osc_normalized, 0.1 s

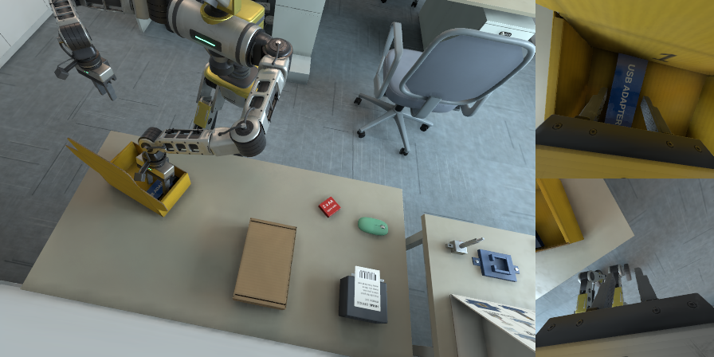R 360 -240 184, 0 0 -100, 0 -100 0, 35. L 503 39 32, 26 -1 -97, -1 -100 1, 60. Base. Camera 727 512 916, -45 -16 -88, -49 87 9

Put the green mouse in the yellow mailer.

[0.000, 0.000, 0.000, 0.000, 0.000, 0.000, 0.36, 0.000, 0.001, 0.099, 0.000, 0.000, 0.000, -0.09, 0.000, 0.000, 0.000]
